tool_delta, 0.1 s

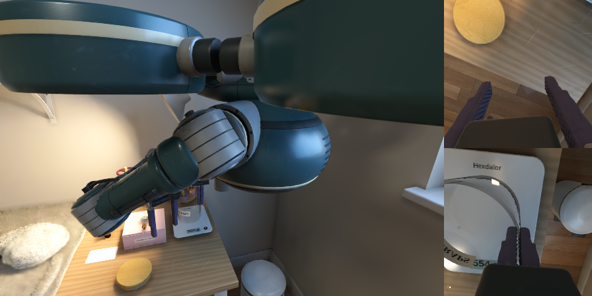R -97 554 885, 0 100 0, 96 0 29, 3. L -174 438 553, 0 100 0, 68 0 73, 64. Camera 647, 0 30 95, 100 -2 0

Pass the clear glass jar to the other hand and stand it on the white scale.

R500500500500500500515 L500500500
